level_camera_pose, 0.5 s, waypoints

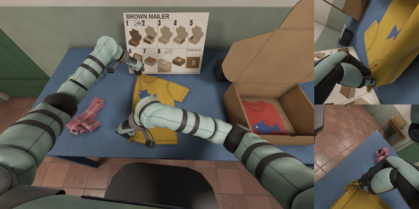R -116 496 164, 1 100 0, -100 1 4, 0, tips 10 32 105, 18 39 105, 4 42 105. L -102 494 503, 1 97 26, -100 0 4, 0, tips 13 -32 106, 18 -45 106, 3 -41 106. Base. Head 6 52. Camera 566, -1 85 53, 100 1 0
R471624291501600500400501504000t500500500i500500500m500500500 L474623376501597526400500504000t500500500i500500500m500500500 B500500500 E500500

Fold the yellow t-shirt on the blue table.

R463630291500600500400500504000t508540476i496476484m500487492 L466629376500597526400500503000t505459475i497528484m502514491
